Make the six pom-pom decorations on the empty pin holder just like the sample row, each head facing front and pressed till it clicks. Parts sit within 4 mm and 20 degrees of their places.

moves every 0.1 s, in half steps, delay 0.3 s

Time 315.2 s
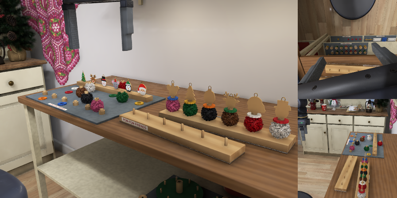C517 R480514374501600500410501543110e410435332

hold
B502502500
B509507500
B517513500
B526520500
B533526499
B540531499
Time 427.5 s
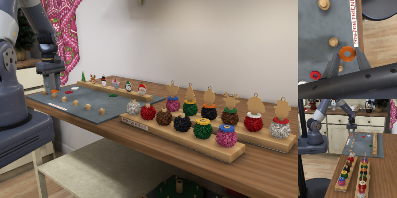C517 R401574523499600500445500416038e399450472

R586488434499504498500
R586488434499504498500
R584488435499504498500
R584488435500504500500
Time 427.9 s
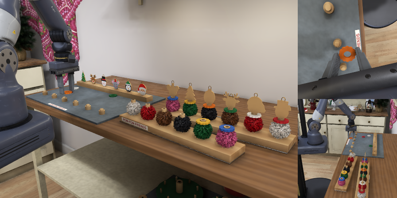C517 R420571509499600500443500418038e407445463

R587488435500504500500
R587488435499504498500
R586488434499504498500
R587488435499504498500
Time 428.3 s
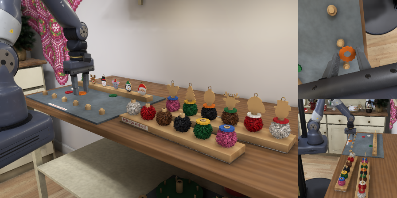C517 R436569497499600500441500420038e415442453

R585488436499504498500
R587488435500504500500
R587490435500504500500
R590492436499504498500
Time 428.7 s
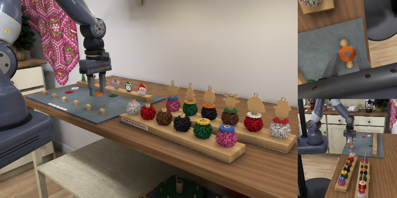C517 R457566481500600500438500422038e421441446

R590492436499504498500
R587494435499504498500
R587496435499504498500
R587496435499504498500
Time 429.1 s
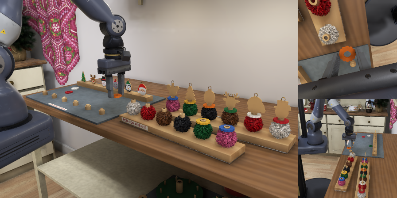C517 R476564467499600500435500424038e428442440

R587496435500504500500
R587496435500504500500
R585496436499504498500
R580496440499504498500
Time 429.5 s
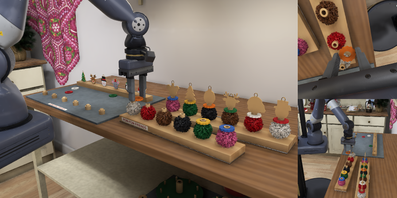C517 R495563453500600500433500426038e438445435

R572498445500504500500
R564502452500504500500
R554506458
R543510468499502498500
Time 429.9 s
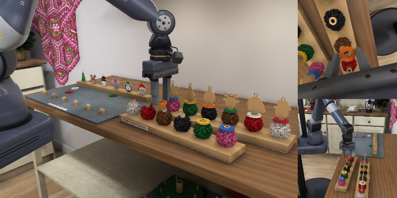C517 R513563439500600500431500428038e448450429

R533514474
R524514482
R516510488
hold
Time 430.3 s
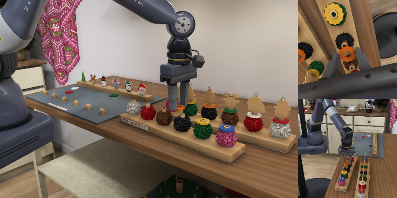C517 R525564431499600500429500429038e456456425

R501500497
hold
hold
hold
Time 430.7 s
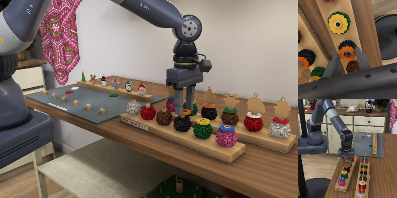C517 R528566428500600500429500429038e460459424

hold
R497498502
R495500503
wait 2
R498498501
hold
R498500501
